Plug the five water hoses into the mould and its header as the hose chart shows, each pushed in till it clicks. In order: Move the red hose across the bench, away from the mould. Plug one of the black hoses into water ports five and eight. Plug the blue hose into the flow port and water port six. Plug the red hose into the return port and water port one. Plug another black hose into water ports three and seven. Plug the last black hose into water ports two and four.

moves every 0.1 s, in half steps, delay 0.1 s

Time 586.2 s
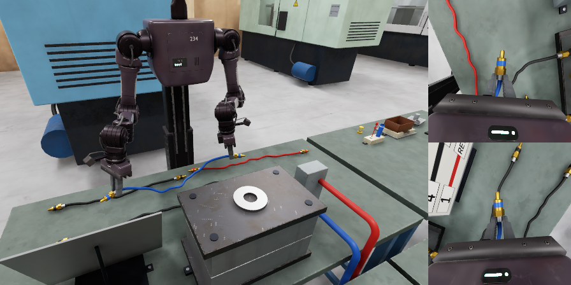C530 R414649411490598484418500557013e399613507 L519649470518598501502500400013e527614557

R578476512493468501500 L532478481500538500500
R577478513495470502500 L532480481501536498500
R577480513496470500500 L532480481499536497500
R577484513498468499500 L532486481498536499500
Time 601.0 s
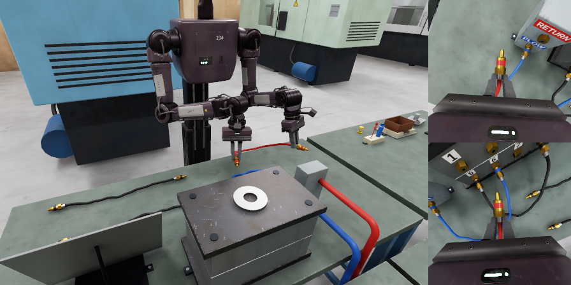C530 R523638447503597478400501491013e447611504 L586637470519595477423500437013e548614563

R535482463493464497500 L466482448496532494500
R535484465493466497500 L466484446496530494500
R529486469494470499500 L471486455497526497500
R522488479496478500500 L477488468499520497500
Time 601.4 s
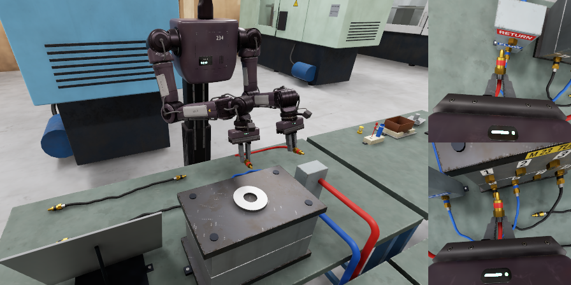C530 R530635440510596475405502468013e452610503 L580634460517594471411502454013e549613558

R511492489498488499500 L487492484501510498500
L494496498500504500500
hold
hold
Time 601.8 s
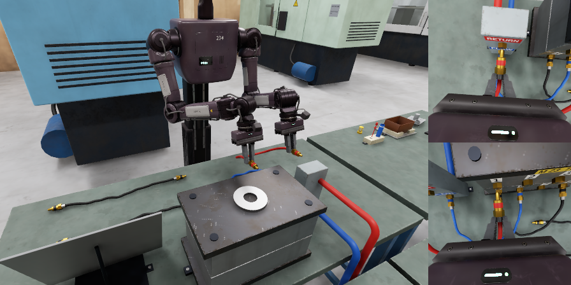C530 R532634437512596475408501460013e455608502 L578633457516594470408503460013e548613554

hold
hold
hold
L499498502
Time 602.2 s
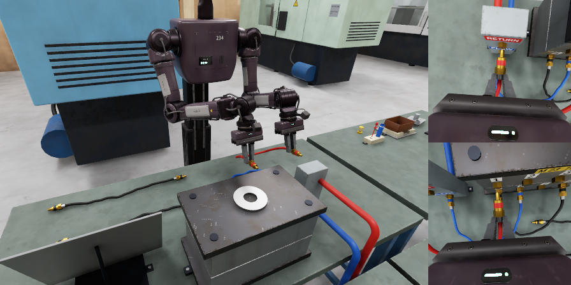C530 R532634437512596475408501461013e455608502 L578633457516594470408503460013e548613554

hold
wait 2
R498522499505500504500 L497526501507500505500
R499548497508500506500 L498550499514500508500
R502554494509500504500 L501554494515500511500
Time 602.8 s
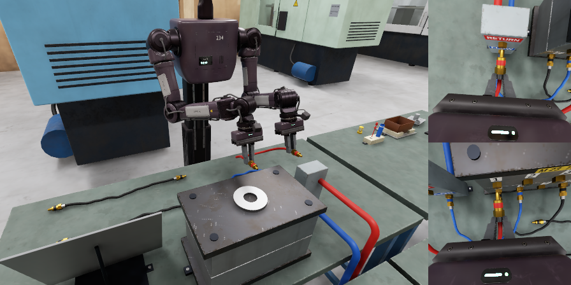C530 R532636437511597476408501461013e456608502 L578636457514595472408502460013e548613554

R504546491507500503500 L501546492513500510500
R502528490506500502500 L501528492508500506500
R502510490 L504510491
R504500491 L504500491
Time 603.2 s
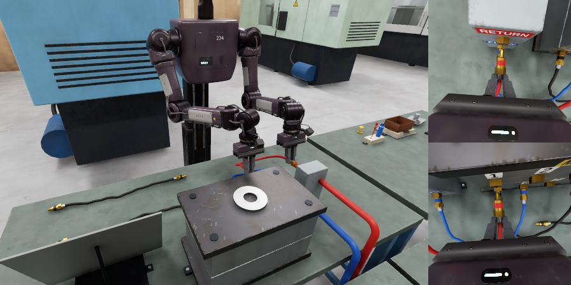C530 R533646434508598483408500461013e459607501 L579646454508598482408500460013e548611548

R505498489 L502498490
R504496486 L504496486
R504498485 L504498485
R506498481498500499500 L506498481498500499500
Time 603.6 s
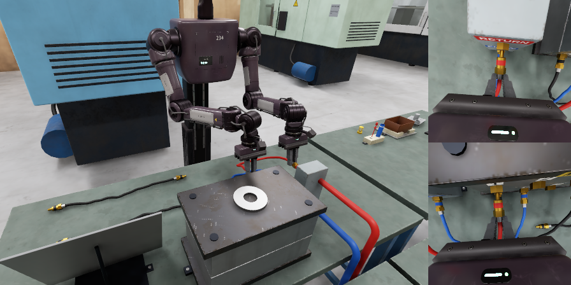C530 R534646432508598483408500461013e462605499 L580646452508598482408500460013e550610545

R509498473496500498500 L511498474496500498500
R513498464494500498500 L515498465
R515498461493500497500 L517496461494498498500
R517498455 L519496456491498496500
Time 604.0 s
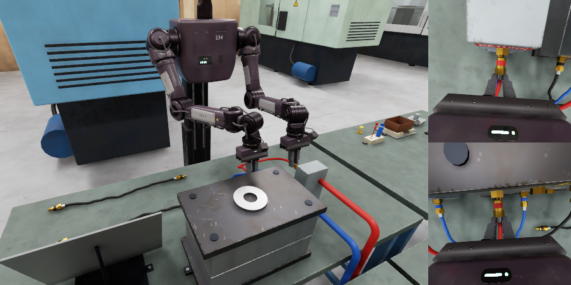C530 R535646430507598483408500460013e464604497 L581646450508598483408500461013e552608542

R520498454493500495500 L521498452
R516498459 L517500460
R516498459492502494500 L517498460490500498500
hold
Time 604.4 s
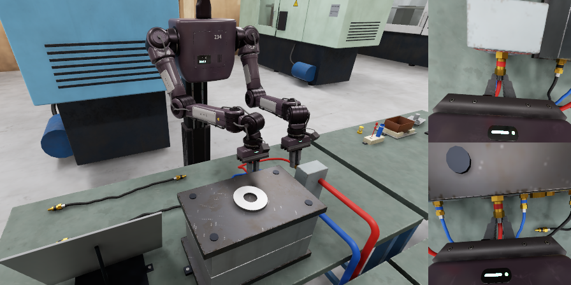C530 R536646429507598483408499460013e466601495 L582646449508598483408501460013e553607540

hold
R509498480495500496511 L509500480494500498511
R502498496498500499500 L502500496498500499500
R497498501 L499500502
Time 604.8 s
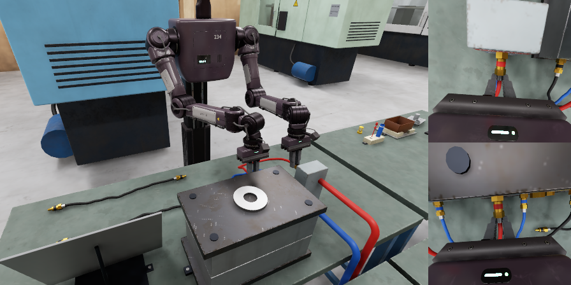C530 R536646429507598483408500460013e465602496 L582646448507598484408500461013e552607540

R497498501 L499500502
L500498500
R497492503 L499490502
R488470508494500498500 L502468512493500495500
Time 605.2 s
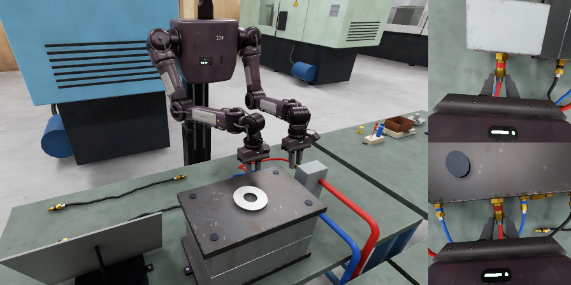C530 R536646428507598482408499460024e464604496 L582647448508598483408500460024e552608542

R476448509493500497500 L507448520489498491500
R451440523492506494500 L505440544484492487500
R430452535492514494500 L497452564486486487500
R425472527495526496500 L488472554492476494500e499512543
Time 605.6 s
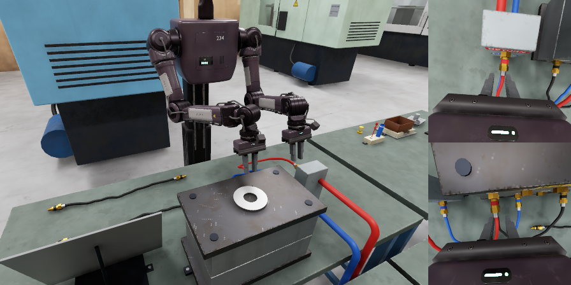C530 R529636431510597477407500463024e454609501 L583636454516595474410503457024e551612553

R433492508499534497500 L483490530498468504500e503502514
R441502494503536499500 L481502514502464510500e503500499
R442504493504536500500 L480504511506464511500
R442502497504536500500 L478502515507464509500
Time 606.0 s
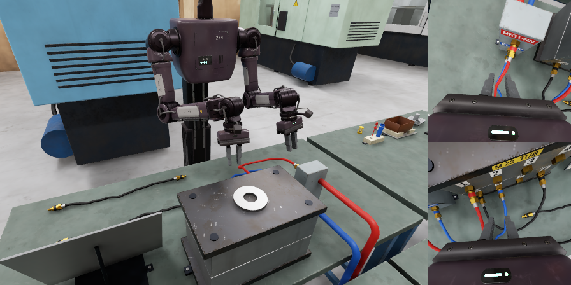C530 R515634433506597474401502487024e445611503 L580634461519596478423500436024e550613555

R443500502504534500500 L477498518507464509500
R442498503504534500500 L476498520507464509500
R443498502504536500500 L477498518506464507500
R442500499506536501500e484500502 L480500517505464504500
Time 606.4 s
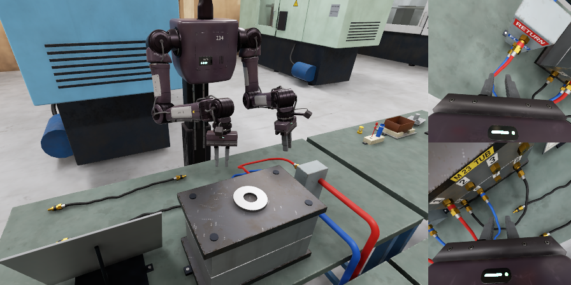C530 R504634433500597477401503510024e441611503 L575634464517598486441499420024e550613555

R442500497504536500500e483500504 L480502515505464504500
R442502499504538502500e478500501 L480502515503462503500
R444500500504536502500 L480500515500464500500
R452498501504530500500 L480498515500470500500
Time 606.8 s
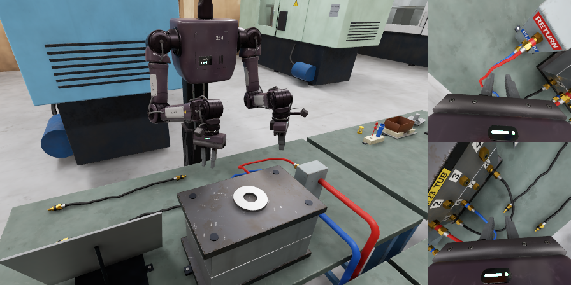C530 R491635432494598481408502538024e435611504 L571635467517598494466500406024e552612555

R462498501502524501500 L484500513499476502500
R480500502502514501500 L492500508499486502500
L498498504500496500500
hold
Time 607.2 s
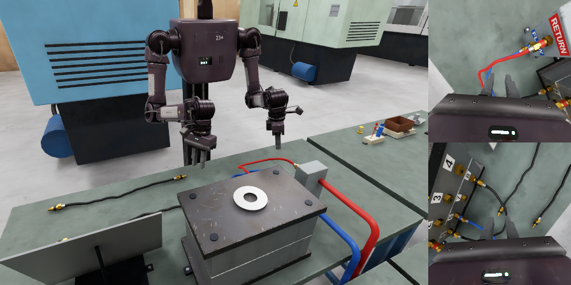C530 R483635432491598485416501554024e432611505 L568635469517599497483500401024e553612556

hold
hold
hold
R498498504
hold
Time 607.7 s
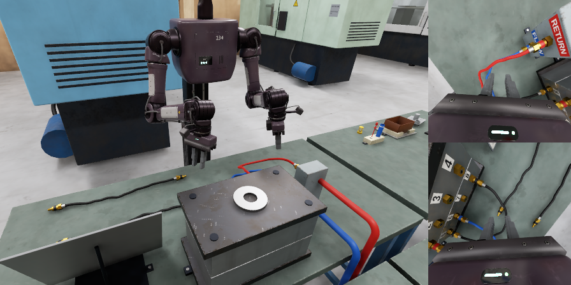C530 R483635432491598485416501554024e432611504 L568635469517598497483500401024e554612556

hold
hold
B500498500
B500493500
B500486500
